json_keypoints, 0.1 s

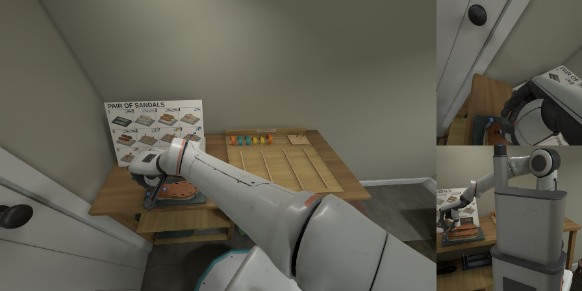R 29 585 892, -6 18 -98, -29 94 18, 13, tips 21 49 176, 34 84 178, 9 84 177, -14 57 93, -31 55 84. Base. Head 43 46. Camera -2 213 1389, 51 47 -72, 68 -73 0
{"arm": {"points": [36.0, 563.6, 1009.6, 34.2, 569.0, 888.6, 24.4, 600.3, 894.8], "thumb": [20.9, 49.1, 176.2], "index": [33.5, 83.8, 177.7], "middle": [9.0, 83.8, 177.5], "ring": [-14.2, 57.4, 93.2], "little": [-30.7, 55.1, 84.4]}, "base": [0.0, 0.0, 0.000], "head": [0.750, 0.804]}

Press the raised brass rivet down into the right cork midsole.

{"arm": {"points": [34.4, 563.1, 1007.4, 32.7, 568.5, 886.4, 22.9, 599.8, 892.6], "thumb": [21.0, 49.6, 176.2], "index": [34.0, 84.2, 177.7], "ring": [-14.3, 57.4, 93.4], "little": [-30.0, 55.3, 83.5]}}
